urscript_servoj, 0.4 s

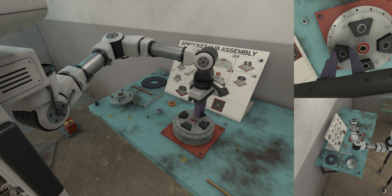R joints -7 102 93 100 79 85 14, 611 -354 79, 0 0 -100, -96 29 0, 27. Torso joints 596. Base. Camera 75 -438 500, 71 44 -55, 47 -88 -9
servoj([-0.1178, 1.7783, 1.6292, 1.7536, 1.3742, 1.4748, 0.2481])
rq_move(192)
set_torso([0.596])
set_base([0.000, 0.000, 0.0000])

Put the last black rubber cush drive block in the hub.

servoj([-0.1176, 1.7762, 1.6319, 1.7548, 1.3775, 1.4721, 0.2474])
rq_move(180)
